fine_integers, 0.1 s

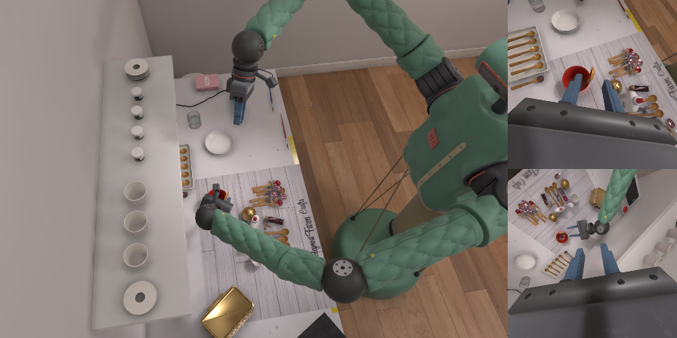R 817 -113 1416, 19 44 -88, 35 80 48, 31. L 892 -76 971, -29 -65 -70, -86 50 -11, 38. Camera 906 576 2304, -10 -49 -86, -99 16 2
81730,-11269,141598,5985,28892,7438,3054,89192,-7625,97115,11671,-21456,6265,3845

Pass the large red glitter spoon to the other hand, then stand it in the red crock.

81736,-11273,141612,5987,28895,7432,3054,89815,-6157,100147,11649,-21445,6235,3845
